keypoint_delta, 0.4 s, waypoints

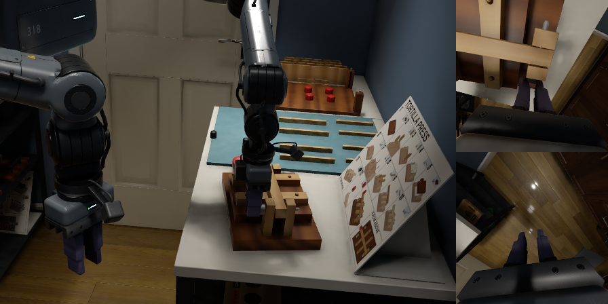R -194 556 713, 0 100 0, -58 0 -81, 24. L 92 666 1060, -1 100 0, 10 0 -100, 14. Base. Camera 759, 2 45 89, 100 -5 0

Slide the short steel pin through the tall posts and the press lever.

R501500500 L493479500502501499501501499 B500500500
